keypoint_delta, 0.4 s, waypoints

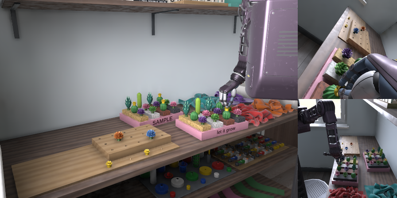R 355 324 1080, 0 100 1, -94 0 -33, 0, tips 12 32 103, 20 46 105, 5 43 103, -8 34 54, -18 33 49. Base. Camera 1227, -1 26 97, 100 2 0

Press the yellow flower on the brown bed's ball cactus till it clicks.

R500506500t500503500i499497500m500500501r500500497l501500498 B500500500
